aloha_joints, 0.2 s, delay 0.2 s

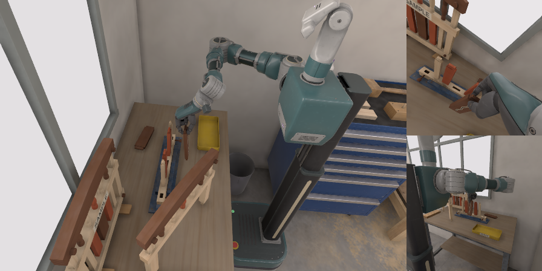R joints 83 37 -88 126 51 -87 92, 463 -2 225, -7 10 -99, 100 -2 -7, 0, tips 15 36 123, 16 58 125, 7 45 63, -10 43 56, -22 42 51. Torso joints 752. Base. Camera 428 755 951, -4 -72 -70, -99 -4 9
[1.451, 0.640, -1.534, 2.193, 0.898, -1.515, 1.610, 0.00, 0.015, 0.036, 0.123, 0.016, 0.058, 0.125, 0.007, 0.045, 0.063, -0.010, 0.043, 0.056, -0.022, 0.042, 0.051, 0.752, 0.000, 0.000, 0.000]

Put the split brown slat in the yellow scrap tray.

[1.346, 1.071, -1.467, 2.271, 1.114, -1.208, 1.419, 0.00, 0.023, 0.076, 0.100, 0.026, 0.015, 0.097, 0.007, 0.045, 0.062, -0.010, 0.044, 0.055, -0.021, 0.041, 0.051, 0.752, 0.000, 0.000, 0.000]
